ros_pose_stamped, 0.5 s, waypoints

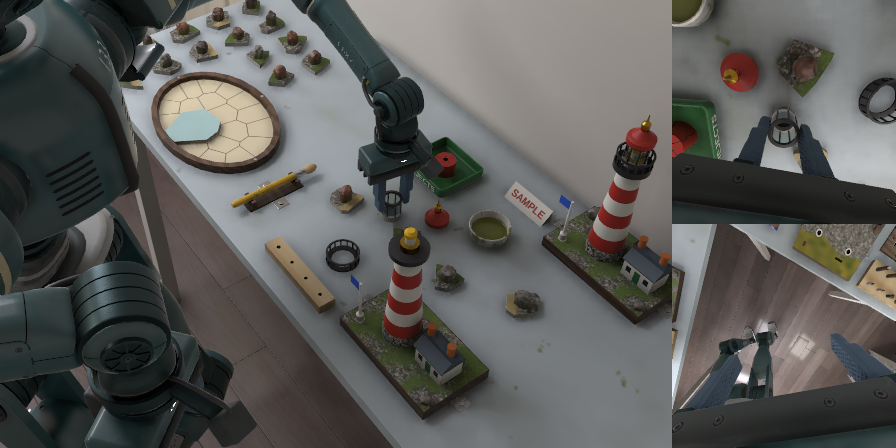R 347 -333 1176, 0 0 -100, 0 -100 0, 110. L 410 356 840, 0 0 -100, -77 -64 0, 35. Base. Camera 583 -626 1850, -18 66 -73, 97 26 -1
right_pose: {position: {x: 0.3470, y: -0.3326, z: 1.1760}, orientation: {x: -1.000, y: 0.000, z: 0.000, w: 0.000}}
right_gripper: {position: 0.1100}
left_pose: {position: {x: 0.4096, y: 0.3557, z: 0.8395}, orientation: {x: 0.906, y: -0.424, z: -0.001, w: 0.002}}
left_gripper: {position: 0.0354}
base: {forward: 0.0000, left: 0.0000, turn_left: 0.000}

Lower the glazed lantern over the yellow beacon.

right_pose: {position: {x: 0.3470, y: -0.3325, z: 1.1759}, orientation: {x: -1.000, y: 0.000, z: 0.000, w: 0.000}}
left_pose: {position: {x: 0.4103, y: 0.3507, z: 0.8685}, orientation: {x: 0.903, y: -0.429, z: -0.003, w: 0.003}}
left_gripper: {position: 0.0313}
base: {forward: -0.0006, left: -0.0001, turn_left: 0.001}
